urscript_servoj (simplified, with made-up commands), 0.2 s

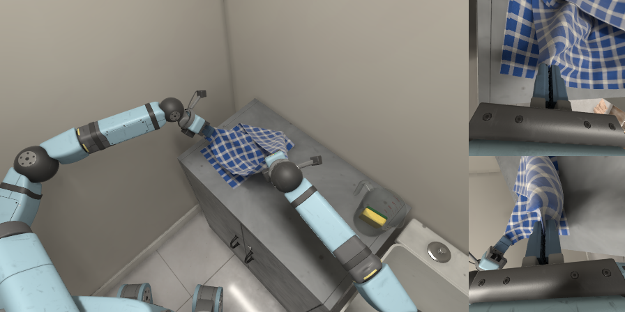R joints 73 87 -57 126 -104 68 104, 518 -456 1099, 65 8 -75, -66 -43 -62, 3. L joints 102 -8 -101 55 116 -54 18, 687 -227 1053, 14 -53 -84, -68 -67 31, 2. Torso joints 223. Camera 78 -403 1839, 54 9 -84, 4 -100 -8
right: servoj([1.2684, 1.5120, -1.0008, 2.1915, -1.8142, 1.1908, 1.8173])
right: rq_move(247)
left: servoj([1.7735, -0.1387, -1.7653, 0.9669, 2.0163, -0.9419, 0.3120])
left: rq_move(249)
set_torso([0.223])

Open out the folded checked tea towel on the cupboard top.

right: servoj([1.2962, 1.5964, -0.9545, 2.2191, -1.7263, 1.1685, 1.8404])
right: rq_move(243)
left: servoj([1.7903, -0.1137, -1.6851, 0.9738, 2.0661, -0.9638, 0.4065])
left: rq_move(255)
